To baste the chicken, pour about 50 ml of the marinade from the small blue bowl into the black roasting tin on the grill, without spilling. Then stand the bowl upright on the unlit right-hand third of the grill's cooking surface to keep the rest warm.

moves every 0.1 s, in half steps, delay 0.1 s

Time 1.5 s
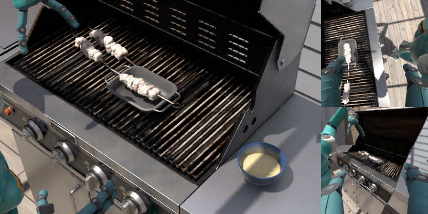C543 R454710418513514598597478490126t500425646i512574647m488574647e429768330 L420697536532592476422511439126t500575645i512426647m488426647e350693572

hold
L508502495500498500500
L517506487499494497500
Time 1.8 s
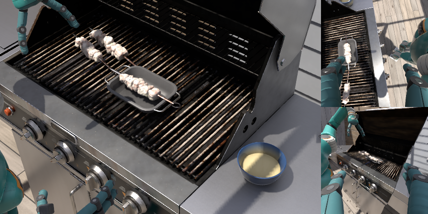C543 R454710418513514598597478490126t500425646i512574647m488574647e429768330 L420697536532592476422511438126t500575645i512426647m488426647e350693572

L533512478499490494500
L548518468497486493500
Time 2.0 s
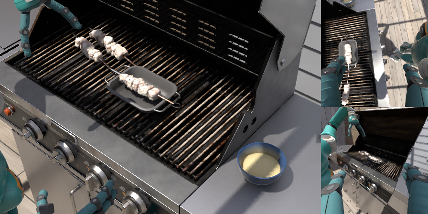C543 R454710418513514598597478490126t500425646i512574647m488574647e429768330 L423698534534591477424512436126t500575645i512426647m488426647e351692572

L561522458496482491500
L574526449497478489500
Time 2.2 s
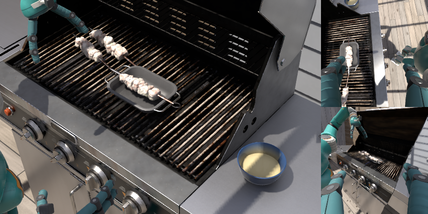C543 R454710418513514598597478490126t500425646i512574647m488574647e429768330 L429700530537590478428513431126t500575645i512426647m488426647e353691573

L580528446497476489500
L581530445496474488500
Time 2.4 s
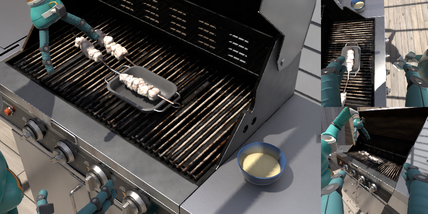C543 R454710418513514598597478490126t500425646i512574647m488574647e429768330 L438703524543588481435515425126t500575645i512426647m488426647e359690574

L581530445495474485500
L582530443497474486500
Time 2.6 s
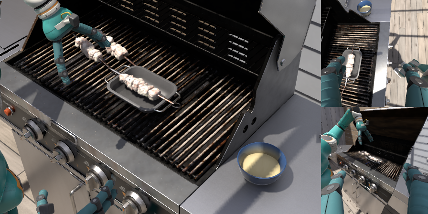C543 R454710418513514598597478490126t500425646i512574647m488574647e429768330 L447706518548586484444517419126t500575645i512426647m488426647e370690576

L582528443496474488500e659536495
L582528443494472487500
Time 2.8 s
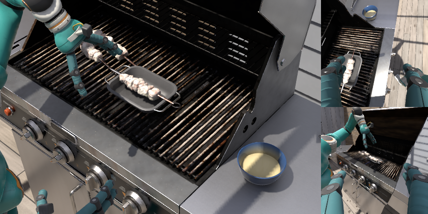C543 R454710418514514598597478490126t500425646i512574647m488574647e429768330 L456710512554584488453518414126t500575645i512426647m488426647e387694577

L580528443495472485500
L578530442497472486500
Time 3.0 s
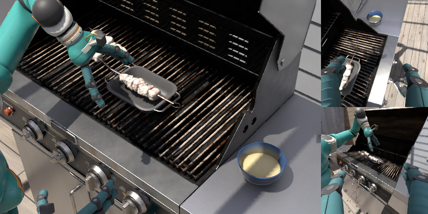C543 R454710418513514598597478490126t500425646i512574647m488574647e429768330 L465713506559581493464518409126t500575645i512426647m488426647e403697575

L581530442497472486500
L582530443497472486500
